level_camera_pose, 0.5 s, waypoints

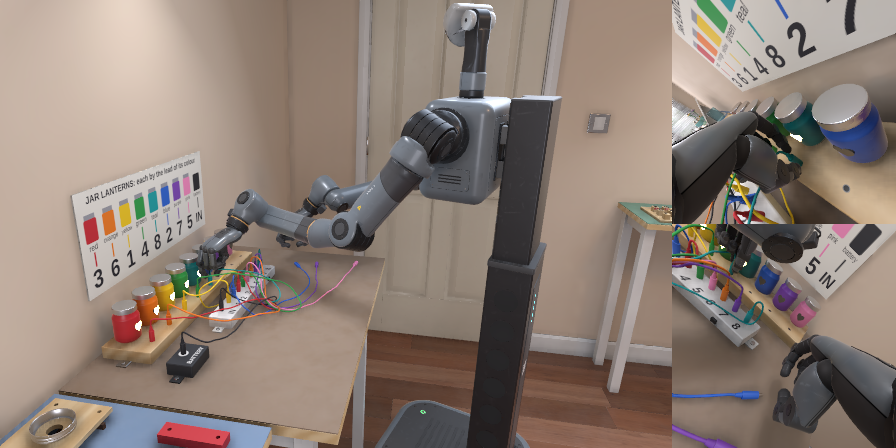R -134 560 1457, 0 100 0, -100 0 6, 7, tips 17 30 107, 25 63 109, 6 44 75, -13 40 66. L -338 551 1222, -7 99 -11, 71 13 69, 3, tips 26 -32 123, 25 -67 124, 6 -35 75, -12 -33 68. Base. Camera 617, 0 31 95, 100 -1 0
R466640614500600500400500506007t500500500i500500500m500500500r500500500 L415638556493599489571513569003t500500500i500500500m500500500r500500500 B500500500

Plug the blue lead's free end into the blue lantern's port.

R467643612500600500400500502007t500499500i500501499m500500499 L415635556493599490571512569009t498507501
